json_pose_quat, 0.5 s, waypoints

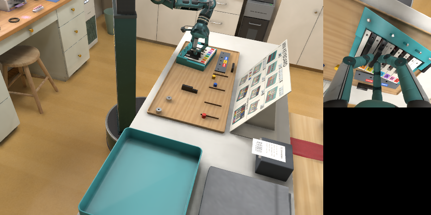R 266 -115 853, 0 -2 -100, 60 80 -1, 8, tips 0 -18 152, 8 5 150, -9 5 149. Base. Camera -197 -1381 1575, 17 74 -65, 98 -17 7
{"arm": {"position": [0.266, -0.115, 0.853], "rotation": [0.001, 0.318, 0.948, -0.008], "gripper": 0.008, "thumb": [0.000, -0.018, 0.152], "index": [0.008, 0.005, 0.150], "middle": [-0.009, 0.005, 0.149]}, "base": [0.000, 0.000, 0.000]}

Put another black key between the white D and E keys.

{"arm": {"position": [0.266, -0.115, 0.847], "rotation": [0.002, 0.318, 0.948, -0.008], "gripper": 0.000, "thumb": [0.000, 0.003, 0.140], "index": [0.005, -0.007, 0.145], "middle": [-0.006, -0.005, 0.145]}}
